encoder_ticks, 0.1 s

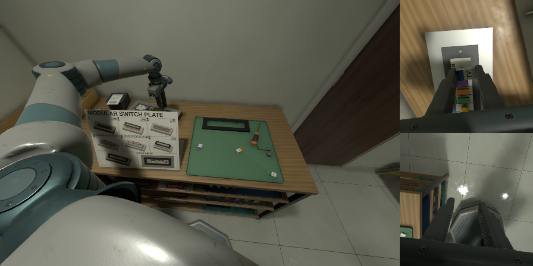R joints 108 89 -101 125 -86 95 -75, 405 -497 241, 0 1 -100, -94 -35 -1, 44. L joints 85 64 -95 83 -91 80 -60, 611 536 120, 0 -1 -100, -98 -20 1, 35. Torso joints 765. Base. Head 27 50. Camera 123 35 666, 57 29 -77, 45 -89 0
3271,3061,902,3466,1071,3129,1198,44,3013,2781,969,2988,1018,2959,1362,35,765,0,0,2048,2355,2616

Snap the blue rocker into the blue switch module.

3271,3061,902,3465,1071,3129,1198,44,3003,2802,979,2863,1029,2959,1187,25,765,0,0,2048,2355,2616
